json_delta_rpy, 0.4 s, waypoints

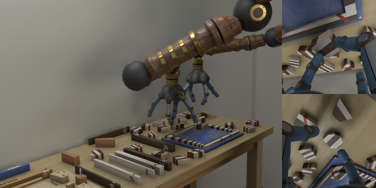R 731 -167 108, 0 0 -100, -99 14 0, 60, tips 0 -40 179, 140 0 163, 0 40 179, -146 0 158. L 608 145 97, 16 -12 -98, -51 84 -18, 36, tips 0 25 178, 116 0 177, 1 -30 179, -116 0 177. Base. Camera -682 1307 590, 78 -59 -21, -61 -79 -4

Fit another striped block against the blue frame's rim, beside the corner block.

{"right": {"position": {"x": -0.1, "y": 0.2, "z": -0.2}, "rotation": {"roll": 0.0, "pitch": -0.1, "yaw": 0.0}, "thumb": {"thumb_x": 0.0, "thumb_y": -0.1, "thumb_z": 0.0}, "index": {"index_x": 6.6, "index_y": 0.0, "index_z": -5.6}, "middle": {"middle_x": 0.0, "middle_y": -0.1, "middle_z": 0.1}, "ring": {"ring_x": 0.6, "ring_y": 0.0, "ring_z": 0.6}}, "left": {"position": {"x": -51.4, "y": -108.4, "z": -0.2}, "rotation": {"roll": -0.7, "pitch": 0.4, "yaw": -20.3}, "grip": 0.11, "thumb": {"thumb_x": 0.0, "thumb_y": -11.3, "thumb_z": -5.4}, "index": {"index_x": -0.3, "index_y": 0.0, "index_z": -0.1}, "middle": {"middle_x": -1.4, "middle_y": 22.5, "middle_z": -11.6}, "ring": {"ring_x": 1.2, "ring_y": 0.0, "ring_z": 0.6}}, "base": {"forward": 0.1, "left": -0.2, "turn_left": 0.0}}
